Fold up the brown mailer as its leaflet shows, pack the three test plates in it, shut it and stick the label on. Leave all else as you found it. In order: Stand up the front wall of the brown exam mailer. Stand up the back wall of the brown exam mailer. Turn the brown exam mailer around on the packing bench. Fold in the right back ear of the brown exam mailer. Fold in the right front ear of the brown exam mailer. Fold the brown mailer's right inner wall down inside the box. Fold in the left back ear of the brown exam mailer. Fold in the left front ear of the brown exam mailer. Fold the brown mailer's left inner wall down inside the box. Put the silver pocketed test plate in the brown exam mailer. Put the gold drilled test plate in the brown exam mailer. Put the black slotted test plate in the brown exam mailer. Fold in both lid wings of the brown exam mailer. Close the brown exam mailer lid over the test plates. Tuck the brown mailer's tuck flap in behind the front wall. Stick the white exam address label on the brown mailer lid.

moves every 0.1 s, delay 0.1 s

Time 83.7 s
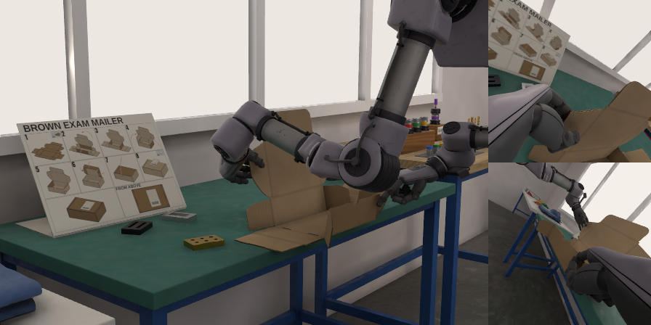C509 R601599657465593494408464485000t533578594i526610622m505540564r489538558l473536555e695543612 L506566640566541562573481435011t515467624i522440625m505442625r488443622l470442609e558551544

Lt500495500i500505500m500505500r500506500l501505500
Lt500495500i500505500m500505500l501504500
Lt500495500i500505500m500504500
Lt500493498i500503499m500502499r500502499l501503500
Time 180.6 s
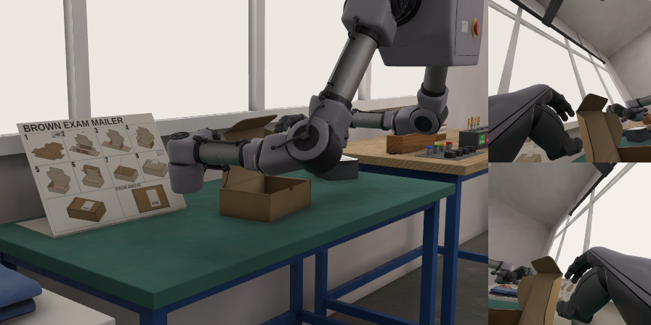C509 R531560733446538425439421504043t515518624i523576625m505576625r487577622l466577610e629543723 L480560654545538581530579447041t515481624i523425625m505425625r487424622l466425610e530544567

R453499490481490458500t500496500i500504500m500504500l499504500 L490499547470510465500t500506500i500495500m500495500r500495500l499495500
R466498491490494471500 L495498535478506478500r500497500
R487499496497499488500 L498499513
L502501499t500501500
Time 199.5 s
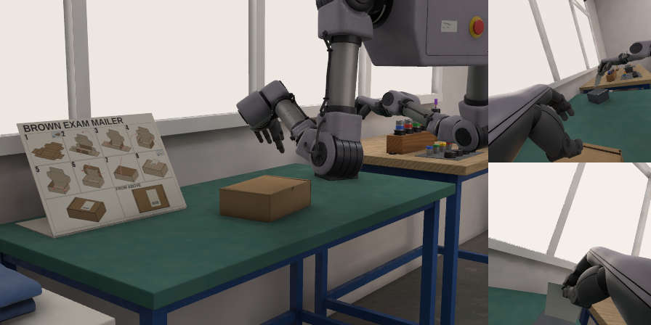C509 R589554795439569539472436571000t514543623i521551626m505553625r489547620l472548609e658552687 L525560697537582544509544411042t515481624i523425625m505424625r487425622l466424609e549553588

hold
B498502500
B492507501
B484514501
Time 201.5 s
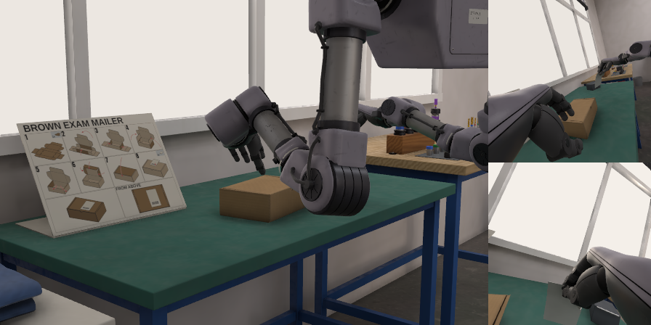C509 R569554713438569537470436570000t515542623i521551626m505553625r489546620l472548609e642552608 L508560613535582545512544411042t515481624i523425625m505424625r487425622l466424609e536553505

hold
hold
hold
hold
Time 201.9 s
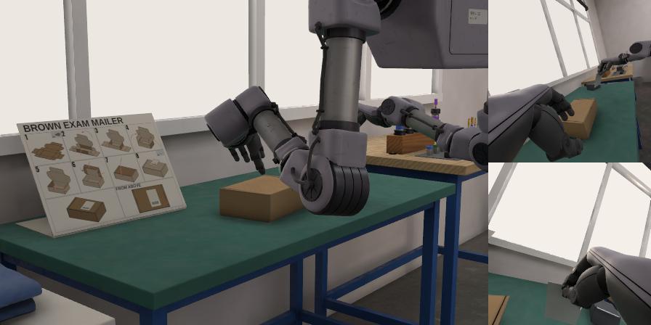C509 R569554714438569537470436570000t515542623i521551626m505553625r489546620l472548609e642552609 L508560614535582545512544411042t515481624i523425625m505424625r487425622l466424609e536553506

hold
hold
Lt509495501i501492500m500498501
Lt536477495i502478499m500480503r499491501l500498500
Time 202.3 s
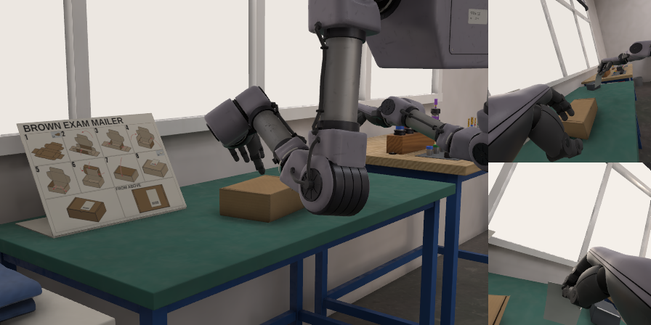C509 R569554714438569537470436570000t515542623i521551626m505553625r489546620l472548609e642552609 L508560614535582545512544411042t517481624i523423625m505424625r487425622l466424609e536553506

Lt551456481i505449485m500455499r498475501l498490499
Lt540440464i506449478m500438485r495447488l494471491
Lt504437456i504464479m500451480r495446478l492462481
Lr496462477
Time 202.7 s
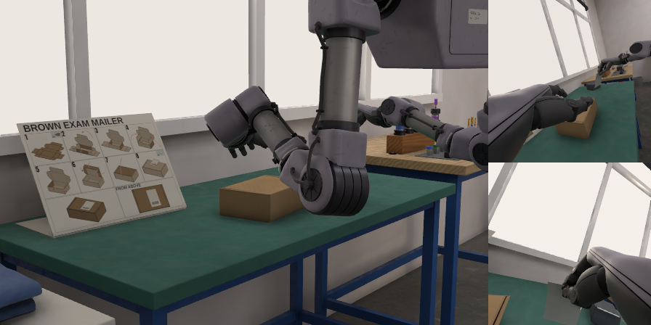C509 R569554714438569537470436570000t515542623i521551626m505553625r489546620l472548609e642552609 L508560614535582545512544411039t572417589i529366606m505360615r482373612l460396601e536553506

Lt487481486i501491491m500490491l497486489
Rt507532481i498477488 Lm500493493r499494494l498492493
R498500499i498476487r500499500 L499501501t496497498m500494493l499495495
R480502493500493500500t508533482i498475487 L492509517499506505500
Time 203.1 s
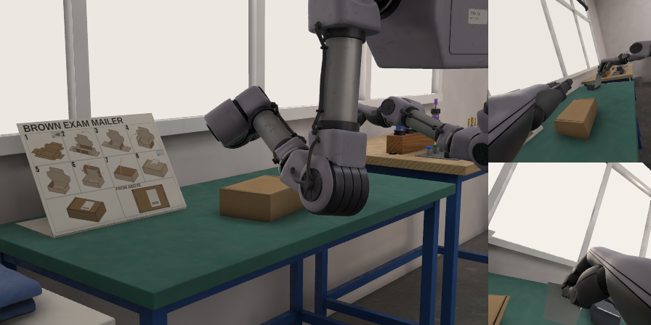C509 R569554714438569537470436570000t515542623i521551626m505552625r489546620l472548609e642552608 L508560614535582545512544411030t558398575i530357597m505348604r480356598l456379587e536553506

R455504484500485500500 L484520537498513511500m500499498
R439504481500481500500 L477525551498518514500
R436504479500479500500 L476526552498519514500
R437506476500478500500 L477527549498518515500
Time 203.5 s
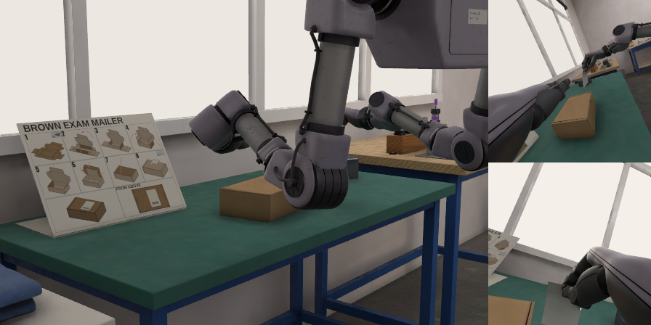C509 R547556706431570521454436561000t515542623i521551626m505552625r489545620l472548609e628552611 L500570632530589535484541410029t555396574i530357597m505347602r480356598l456378586e528554531

R437506476499478500500 L478528550498518515500
R437505478499479501500 L478527551498518515500
R437505478500479501500 L478526549498518515500
R457503484500485500500 L485518532498512510500
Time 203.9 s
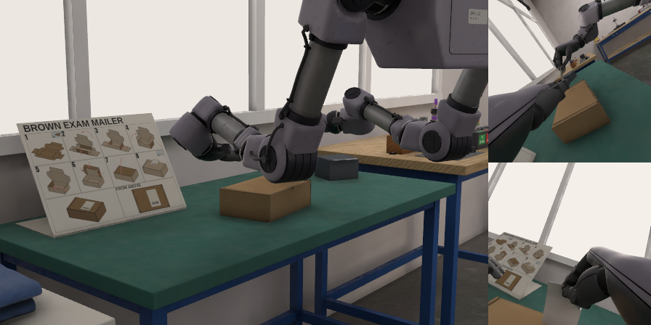C509 R521558696428569500438435544000t515542623i521551626m505552625r489545620l472548609e611546616 L490582652519595526452532418029t555396574i530357597m505347602r480356598l456378586e518545559

R483501493 L494508512
R499501497 L501503500500500501500
L502502498
hold
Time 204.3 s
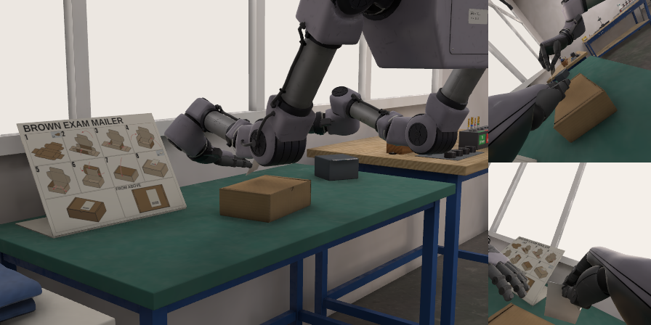C509 R517559693428570496435436541000t515542623i521551626m505552625r489545620l472548609e608545618 L489584655516596524448529420029t555396574i530357597m505347602r480356598l456378586e516542564

hold
hold
R501501501 L499500500
hold
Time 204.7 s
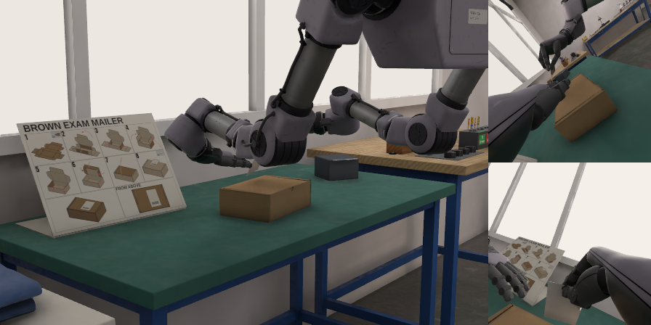C509 R516559694428569496435436541000t515542623i521551626m505552625r489545620l472548609e608545618 L488584655516596524448529420029t555396574i530357597m505347602r480356598l456378586e516542563

hold
hold
hold
R500509500
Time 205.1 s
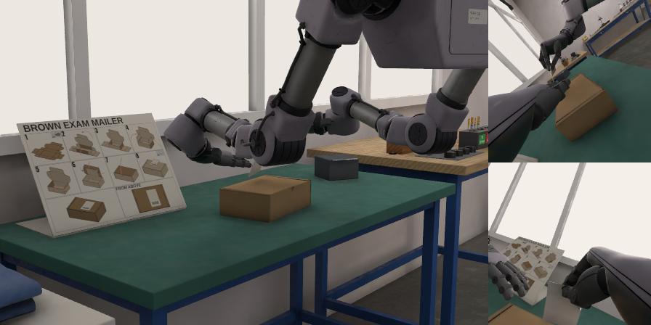C509 R516559694428569496435436541000t515542623i521551626m505552625r489545620l472548609e608545618 L488584655516596525448529420029t555396574i530357597m505347602r480356598l456378586e516542564

R500517500
R503519498
R508517495 L501501502
R512517492t508533482r500499499 L507505510
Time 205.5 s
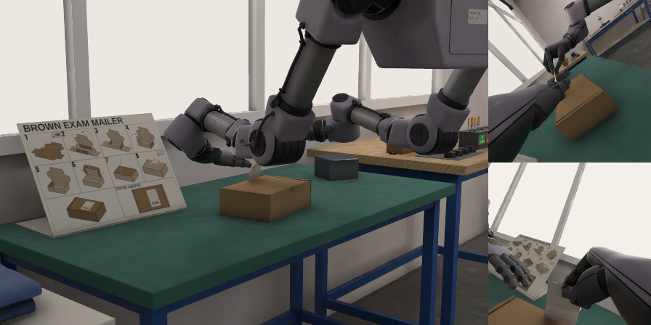C509 R518566693428570496435436541000t515542624i521551626m505552625r489545620l472548609e610546618 L488584656516596525448529420029t555396574i530357597m505347602r480356598l456378586e516542564

R513514491 L513509519
R512514493r500499500 L516510525
R511516494t507532482 L516510526
R509519494 L516511525
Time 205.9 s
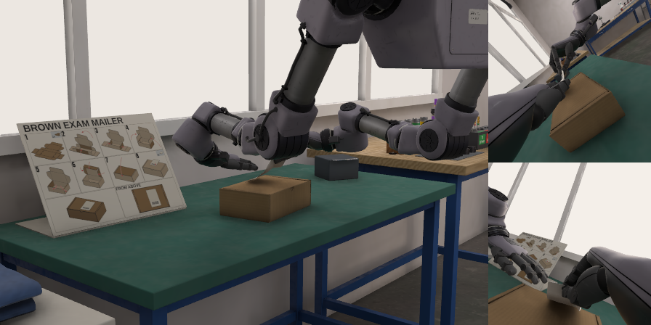C509 R523572690428570496435436541000t515542624i521551626m505552625r489544620l472548609e615548614 L494588665516596524448529420029t555396574i530357597m505347602r480356598l456378586e518538572

R508520495 L516513524500499501500
R506520496 L515516523
R504518497 L512518518
R502512499 L507515510
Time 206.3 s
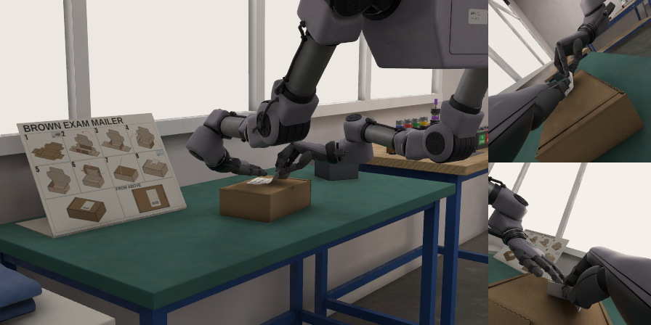C509 R525580688428569496435435541000t515542623i521551626m505552625r489544620l472548609e617549614 L500595674516596524449529419029t555396574i530357597m505347602r480356598l456378586e519531580

L502511504
Rt506531483r500497499 L500508500
L500507499
L500508499m500501502
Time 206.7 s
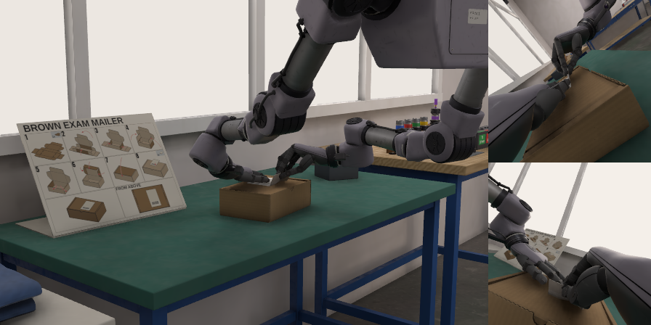C509 R525581688428569496436435541000t516543623i521551626m505552625r489545620l472548609e617549614 L500598675515596525449529419030t555396574i530357597m505345600r480355597l456378586e518529582

L500509499m500501502
L500507499
R501503499 Lm500504505
Ri498474486r500496498 Lm500505507
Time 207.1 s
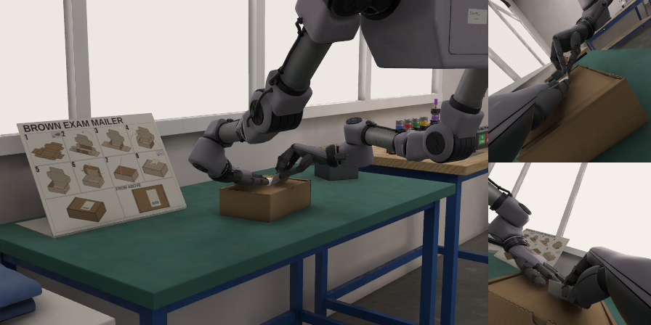C509 R525581688428569496435435541000t516543623i521551626m505552625r489545620l472548609e617549614 L500600675516595527449531420032t555396574i530356595m505343598r480354595l456378586e516528583

Li500502503m500506507r500503504
Rt504524489i498480491m500491496r500497498 Lm500507508
Rt501508497i499493497m500497498r500499500 Lr500503504
Rt500499500i500501500m500501500r500501500 L501505498r500503504
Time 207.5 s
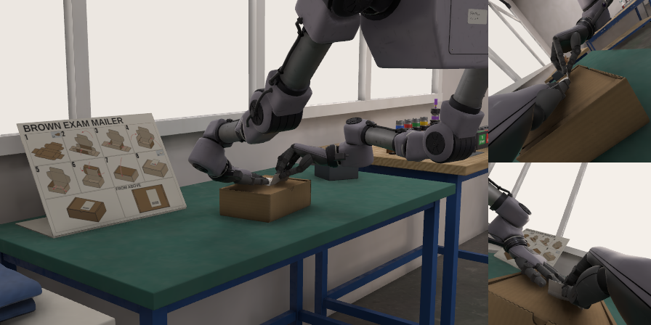C509 R525581688428569496436435541000t516542623i521552626m505553625r489545620l472548609e617549614 L500600676516595527449532420031t555396574i530356596m505344599r480354596l456378586e516528583

R500503499499500500500l500501500 Li500502502m500507507r500503503
R500501500i500499500 Lm500507508r500502502
R499500500 Lm500508508
R499499499t500497500i500499499m500501499r500501500l500502500 Lr500503504
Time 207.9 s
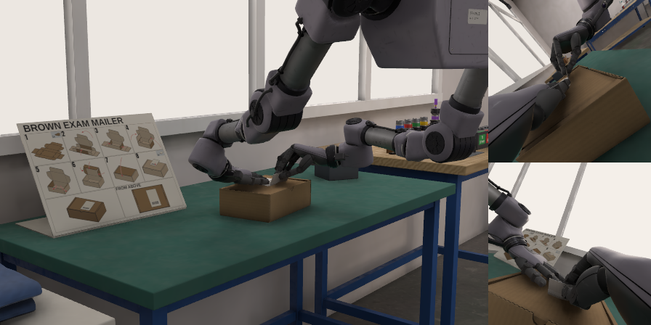C509 R525581688428569496436436541000t516542623i521555627m505554625r489547620l472549609e617549614 L500600676516595527449532420031t555396574i530356596m505345599r480354596l456378586e516528583

R502498498t499493500i500504498m500505499r500505500l499506500 Lm500508509r500504504
R505497496t499496501i500503499m500502500l499504500 Lr500503503
R509495494t500493501i501508499m500503501r499507501l499505500 Li500502502
R513494492t501493501i500505500m500502501r499507501l499506500 Lm500508509r500503503
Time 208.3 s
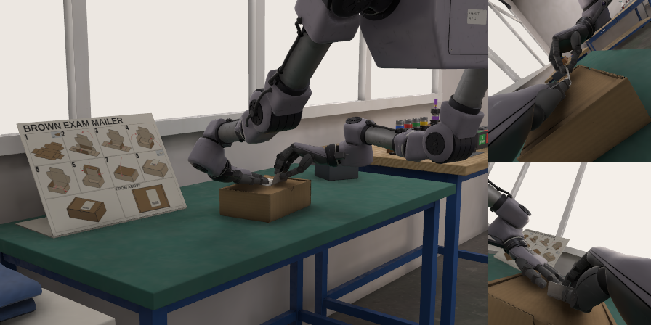C509 R526580687428569495436436541006t515536624i521558625m505557625r489552621l470554609e618550613 L500599676516595527448532421030t555396574i530357597m505345600r480355597l456378586e516528583

R515494491t501492500i501505500m500506500r499509501l498510500 Lm500509509
R515492492t500498500i500501500m500502500l499506500 Lm500509509
R522487496t500497500i500503500m500504500r499506499l499506500 Lm500509509r500503503
R528481503m500503500
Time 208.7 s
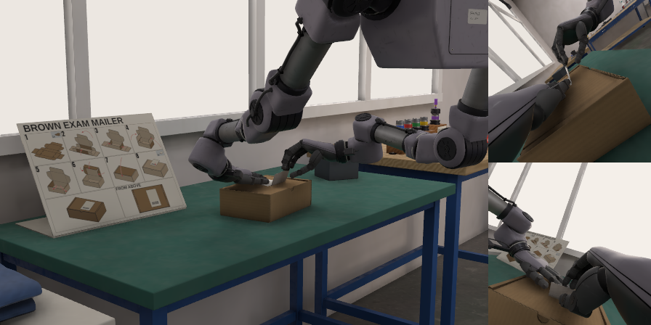C509 R533576685428569496435436541017t515530624i522562625m505563625r488562621l469563609e625552609 L500599676516595527449532420029t555396574i530357597m505346601r480356598l456378586e516528583

R530477511t500495500i501505500m500505500r499506500l499505500 Lr500503504
R530476515t500498500i500502500m500501500r500501501l500501500 Lm500509509
R527475518t500495500i500504500m500504500r500503501l499504500 Lr500503503
R525476518t500493500i501506500m500506500r500506500l499506500 Lm500509510
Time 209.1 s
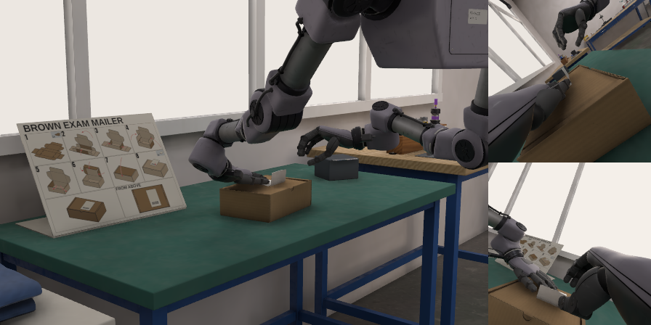C509 R546566691428569496435436541025t515527624i522566625m505567625r487567622l468567609e636551614 L500599676516595528449532420029t555396574i530357597m505346601r480356598l456378586e516528583

R515485512t500494500
R505495503t500498500
Rr500501500 Lr500503504
R500501499 Lm500508509
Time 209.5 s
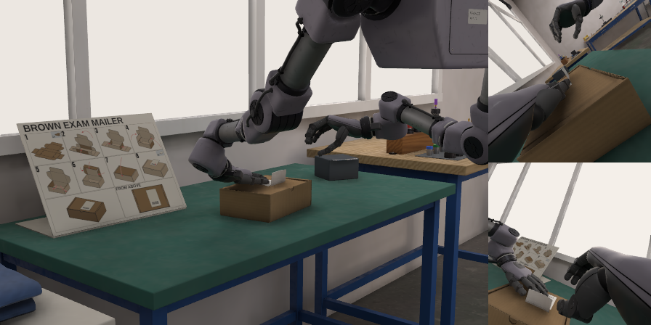C509 R549562694428569495435436541035t515522624i523571625m505572625r487572622l467572609e640549617 L500599676516595528449532420029t555396574i530357597m505346602r480356598l456378586e516528583

Lr500502503
Lm500507508
R501501499 Li500501501m500509509r500502502
Lr500503503
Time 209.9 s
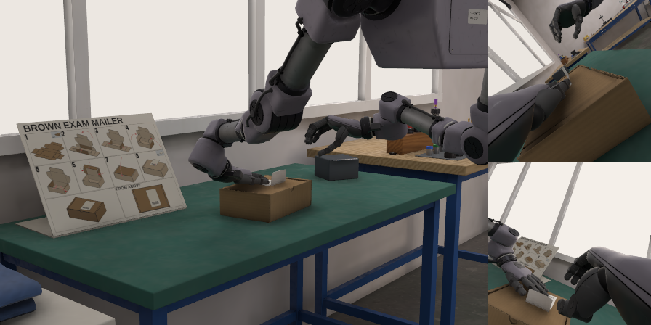C509 R549562694428569495436436541035t515522624i523572625m505572625r487572622l467572609e640549617 L500599676516595528449532420030t555396574i530357597m505346602r480355598l456378586e516528583

R501501499 Lm500508508
Lr500502502
Li500501502m500509508
Lm500509509
L502500496496501501500i500501502
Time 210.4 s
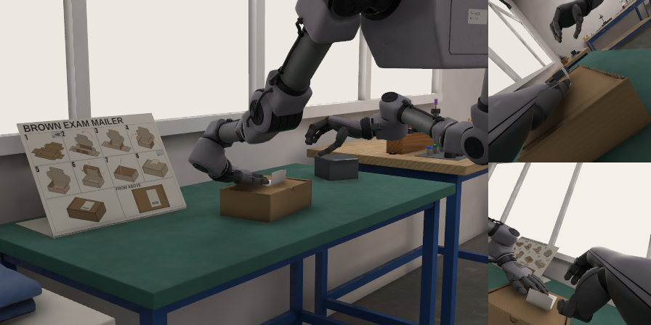C509 R550562694428569495436436541035t515522624i523572625m505572625r487572622l467572609e641549617 L500599676516595528449532420030t555396574i530357597m505346601r480355598l456378586e516528583

L505489494496504501500i500500501m500509509
L508491493497506501500
L509507493498507500500i500498497m500506505r500499499
L507514495499506500500i500498498r500498498
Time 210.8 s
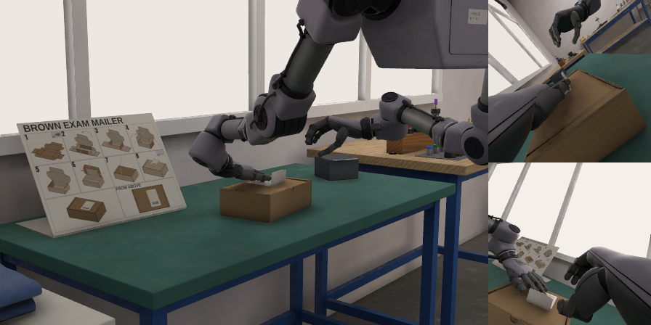C509 R550562693428569495435436541035t515522624i523572625m505572625r487572622l467572609e641549617 L503598674518595525443530424026t555396574i530358599m505351606r480357599l456378586e518529582

R500500500 L504511496m500503503
L506503495498504501500
L510493493497507501500i500498498
L512494493498510501500i500499499m500505506
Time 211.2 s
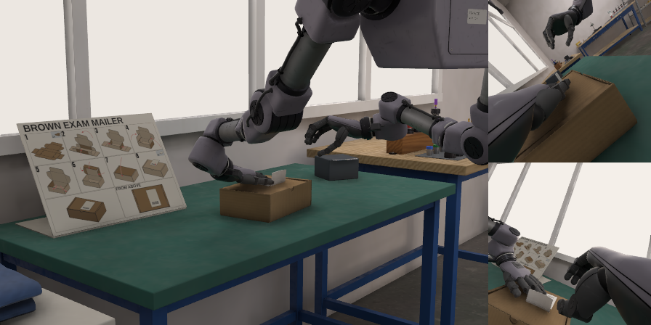C509 R550562693428569495435436541035t515522624i523572625m505572625r487572622l467572609e641549617 L504598673519595524440531426028t555396574i530357598m505349604r480355598l456378586e517529583

L513507493499510501500i500499498
L508513495499508501500m500501501
L504509496m500501501
Li500499499
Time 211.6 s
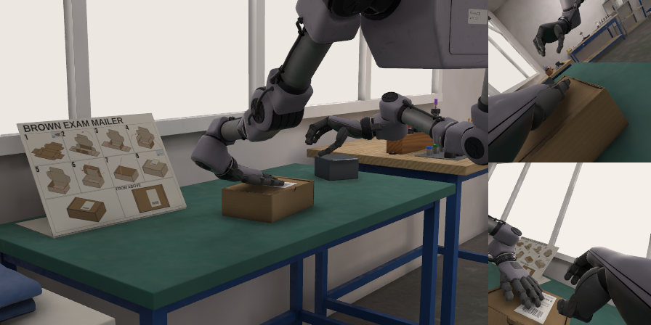C509 R549562694428569495436436541035t515522624i523572625m505572625r487572622l467572609e641549617 L508599671521595522431531434029t555396574i530357598m505347602r480355597l456378586e516525585

hold
Li500499499
Li500500499
Li500500499
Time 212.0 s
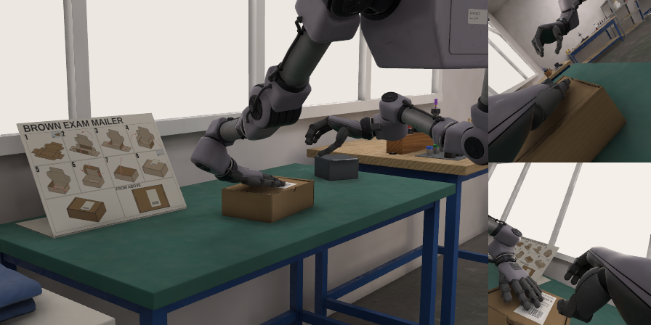C509 R550562693428569495436436541035t515522624i523572625m505572625r487572622l467572609e641549617 L508600671522595522431531434030t555396574i530356596m505345601r480354596l456378586e516525585

L500498495m500505506
L496487489
L493478484i500498496r500501501
L486476475i500497496m500501500
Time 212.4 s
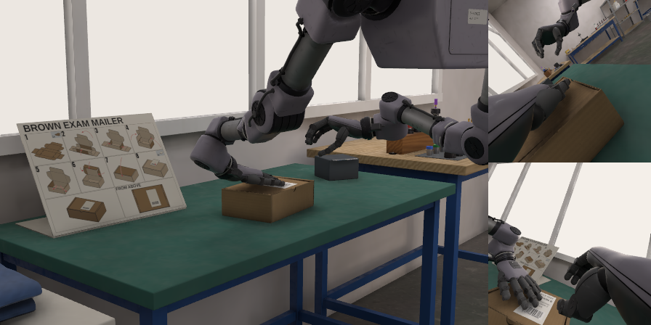C509 R550562693428569495435436541035t515522624i523572625m505572625r487572622l467572609e641549617 L507596668521595521431530434027t555396574i530358599m505350606r480355597l456378586e519532579

L480479465i500497497m500497497
L477482458i500498498m500496496
L476483457i500498497
L476482458m500499498
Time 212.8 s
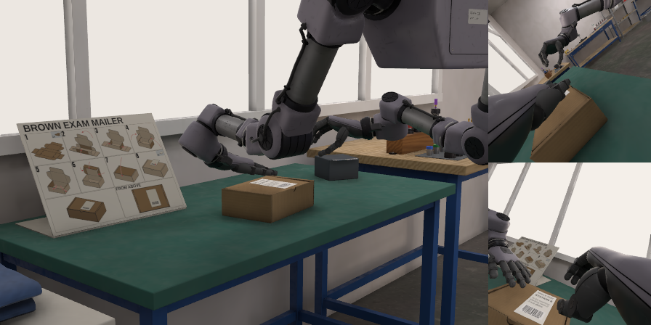C509 R550562693428569495435436541035t515522624i523572625m505572625r487572622l467572609e641549617 L499588653520596521431529434030t555396574i530356596m505347602r480356598l456378586e518542565

L477483459m500498498
L484488470i500499498m500500499
Li500499498
Li500498497m500501501
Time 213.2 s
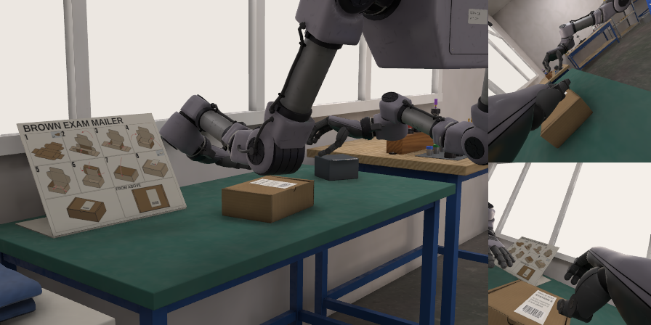C509 R550562693428569495435436541035t515522624i523572625m505572625r487572622l467572609e641549617 L492582639520596520431529434029t555396574i530358599m505346601r480356598l456378586e514546554

L500500501i500498497
L500500501
L502505517500496500500
L507511539500492500500
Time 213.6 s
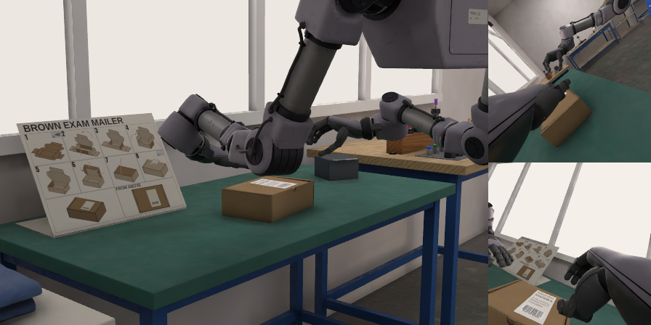C509 R550562693428569495435436541035t515522624i523572625m505572625r487572622l467572609e641549617 L492582640521596520431529434028t555396574i530359600m505346602r480356598l456378586e514545556

L510513553500489500500
L511514557500488500500
L510515553500489500500
L511517549501491501500
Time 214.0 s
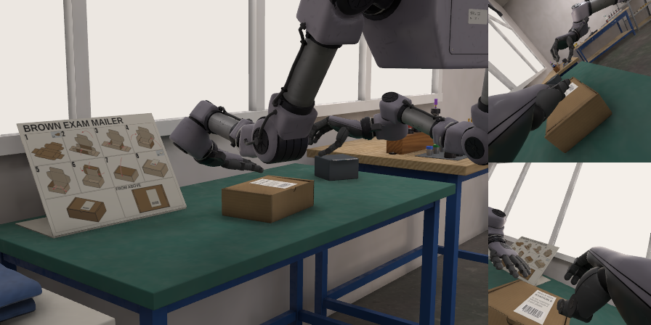C509 R550562693428569495436436541035t515522624i523572625m505572625r487572622l467572609e641549617 L495588661519596522442529424028t555396574i530359600m505347602r480356598l456378586e518537573

L511520538501494501500
L510523525501497501500
L506522512
L502518504
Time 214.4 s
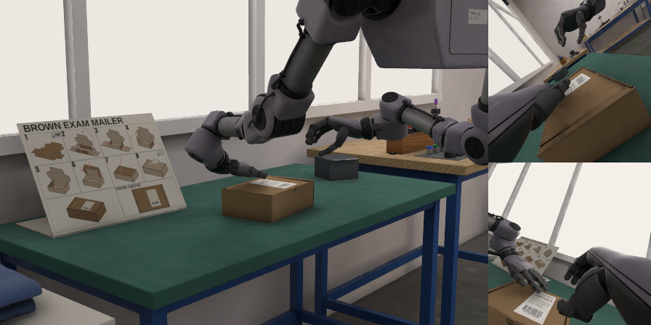C509 R550562693428569495436436541035t515522624i523572625m505572625r487572622l467572609e641549617 L499597675517596524448529420028t555396574i530359600m505347602r480356598l456378586e516526584

L500511501i500498497
L500507499i500499498
Li500499499r500501501
Li500499498m500503503
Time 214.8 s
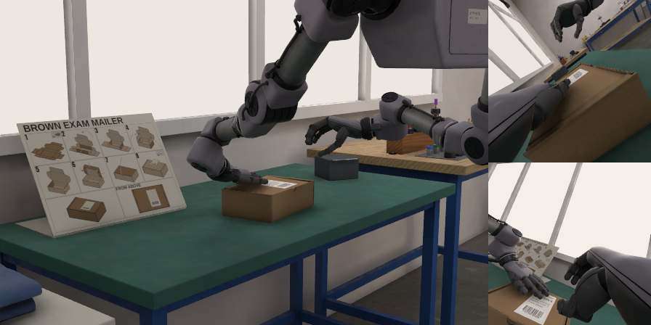C509 R550562693428569495436436541035t515522624i523572625m505572625r487572622l467572609e641549617 L500599676517595526448531421031t555396574i530357597m505345600r480354596l456378586e514524586

Li500500499m500503504r500502502
Li500500499m500504505
Li500500499r500502503
Li500500498r500502503
Li500500499m500504505
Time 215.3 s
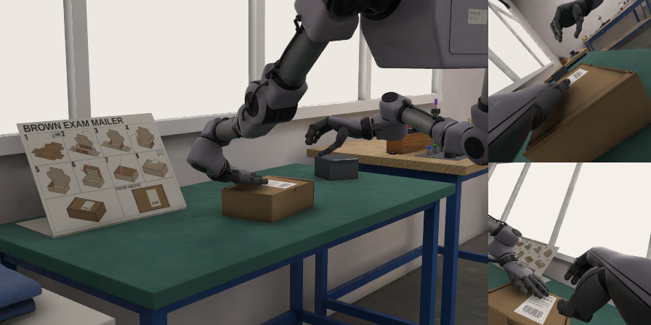C509 R550562693428569495435436541035t515522624i523572625m505572625r487572622l467572609e641549617 L500600676517595527448532421031t555396574i530356597m505345600r480354596l456378586e514524586

L501495498i500500498m500505505r500502502
L500484497i500499497
L497478487i500497495m500504504r500501501
L492476475i500498497m500499499r500499499
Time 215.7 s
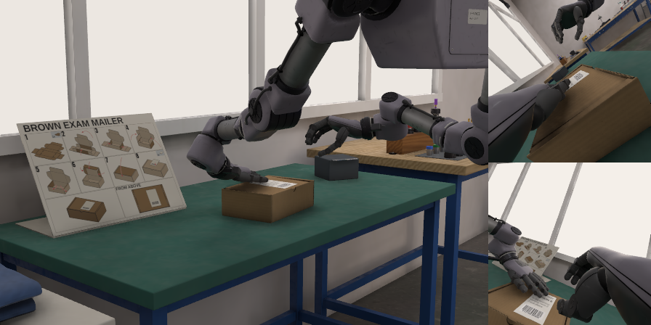C509 R550562693428569495435436541035t515522624i523572625m505572625r487572622l467572609e641549617 L500595675516595525448530420028t555396574i530357598m505350605r480356599l456378586e518531580

L488480463m500497497
L487482457
L486482455
L486483456
